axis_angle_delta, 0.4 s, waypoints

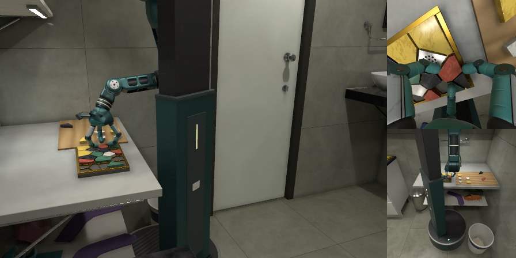R 147 208 28, 0 2 -100, 6 -100 -2, 47, tips 0 -32 137, 27 16 136, -27 16 136. Base. Camera -887 925 470, 59 -75 -29, -78 -62 1

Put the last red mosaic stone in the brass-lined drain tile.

position: 4.3 -0.5 2.1; rotation: -0.10 -0.02 -0.99 2.6; gripper: 3.8; thumb: 0.0 0.2 -0.1; index: -0.4 -0.2 -0.2; middle: 0.4 -0.2 -0.2
base: 0.0 0.0 0.0
